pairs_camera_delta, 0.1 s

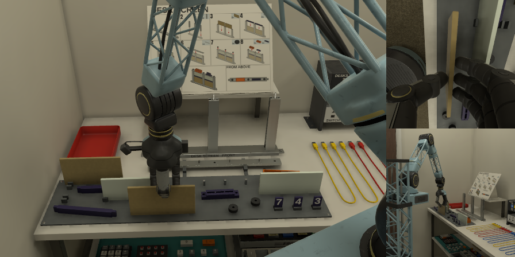R -76 157 1023, 1 82 58, -4 -58 82, 9, tips 0 -17 175, 30 15 178, 0 15 178, -30 15 178. Base. Camera 761, -1 -86 -52

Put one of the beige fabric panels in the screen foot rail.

position x=+0 y=+0 z=+0 grip=-7 thumb thumb_x=+0 thumb_y=+4 thumb_z=+0 index index_x=+0 index_y=-4 index_z=+0 middle middle_x=+0 middle_y=-5 middle_z=+0 ring ring_x=+0 ring_y=-5 ring_z=+0 | base forward=+0 left=+0 turn_left=+0.0
